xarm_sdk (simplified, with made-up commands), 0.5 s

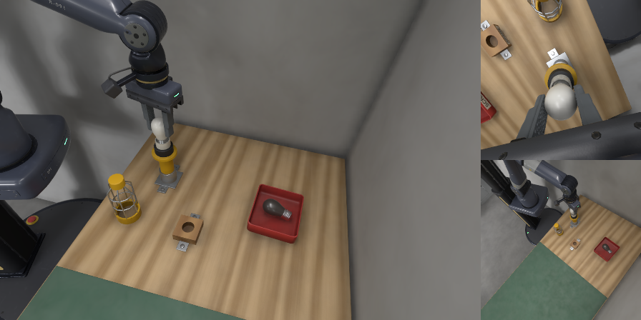R 497 -62 183, 0 0 -100, -86 51 0, 38. Camera 614 -573 604, 10 69 -72, 99 -7 7
arm.set_servo_cartesian([497.2, -61.9, 183.2, 180.0, -0.1, -120.5])
arm.set_gripper_position(297)

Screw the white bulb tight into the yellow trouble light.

arm.set_servo_cartesian([497.1, -62.2, 183.6, 180.4, -0.1, -174.5])
arm.set_gripper_position(260)
